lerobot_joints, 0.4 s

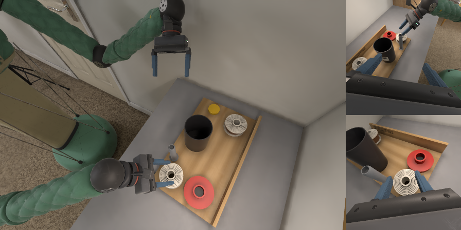R joints 31 26 -28 94 -146 62 4, 931 -181 121, 66 31 -68, 42 -91 0, 59. L joints 36 7 -2 93 -120 105 -65, 867 128 277, 14 -77 -62, -98 -3 -18, 110. Torso joints 791. Camera 1010 -261 719, -18 45 -88, 96 26 -6
{"right_j1.pos": 30.9, "right_j2.pos": 25.6, "right_j3.pos": -28.3, "right_j4.pos": 94.3, "right_j5.pos": -146.3, "right_j6.pos": 61.8, "right_j7.pos": 4.4, "right_grip.pos": 54, "left_j1.pos": 36.1, "left_j2.pos": 6.6, "left_j3.pos": -1.8, "left_j4.pos": 93.3, "left_j5.pos": -119.7, "left_j6.pos": 104.7, "left_j7.pos": -64.9, "left_grip.pos": 100, "t1.pos": 790.9}

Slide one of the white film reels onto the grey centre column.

{"right_j1.pos": 30.3, "right_j2.pos": 25.4, "right_j3.pos": -28.4, "right_j4.pos": 93.6, "right_j5.pos": -147.0, "right_j6.pos": 60.8, "right_j7.pos": 4.6, "right_grip.pos": 52, "left_j1.pos": 36.1, "left_j2.pos": 6.6, "left_j3.pos": -1.8, "left_j4.pos": 93.3, "left_j5.pos": -119.7, "left_j6.pos": 104.7, "left_j7.pos": -65.0, "left_grip.pos": 100, "t1.pos": 790.8}
